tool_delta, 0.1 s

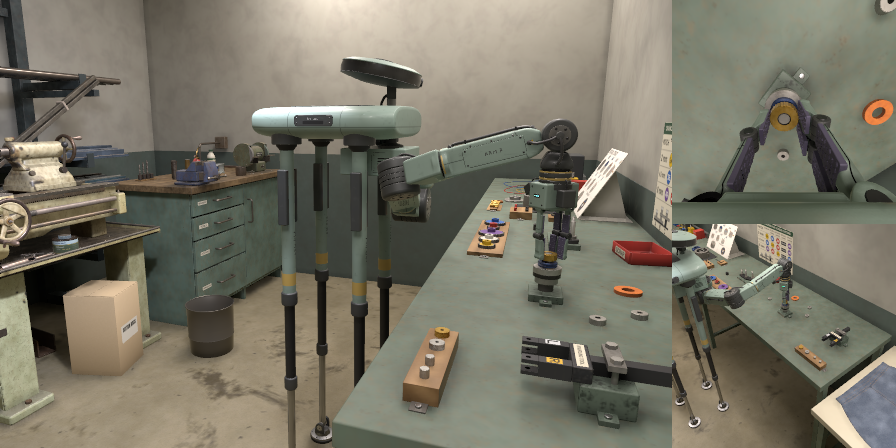R 462 271 1043, 0 100 0, 96 0 29, 34. Base. Camera 1241, 0 20 98, 100 0 0

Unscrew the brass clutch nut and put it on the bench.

R501500498500500440491 B500500500
